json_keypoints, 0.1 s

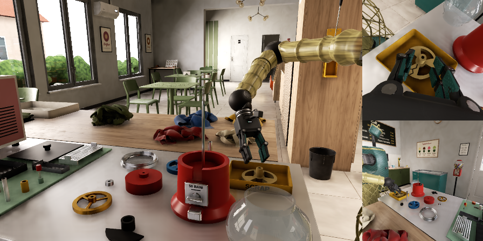R 488 -264 80, 4 71 -71, 100 -6 0, 48. Base. Camera 903 513 415, -19 -95 -24, -98 20 -2
{"arm": {"points": [482.9, -348.3, 164.7, 454.1, -261.4, 79.9, 521.7, -265.6, 79.7]}, "base": [0.0, 0.0, 0.000]}

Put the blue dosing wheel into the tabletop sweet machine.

{"arm": {"points": [481.5, -374.5, 187.3, 452.4, -287.7, 102.6, 520.1, -291.7, 102.4]}, "base": [0.1, 0.1, 0.000]}
